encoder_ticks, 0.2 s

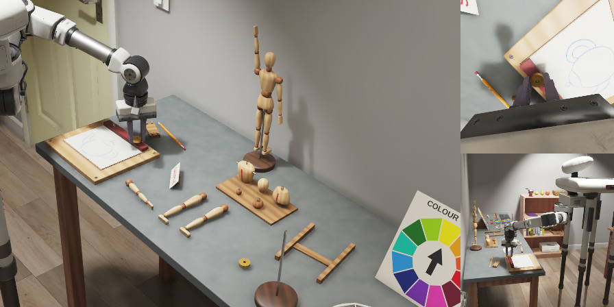R joints -57 101 105 122 89 71 54, 649 -12 47, 0 0 -100, -89 46 0, 25. Torso joints 666. Base. Camera -373 -1293 1056, 63 56 -54, 69 -72 6
1403,3197,3248,3434,3056,2855,2661,25,666,0,0,2048

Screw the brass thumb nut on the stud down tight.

1402,3189,3242,3434,3062,2869,2957,0,665,0,0,2048
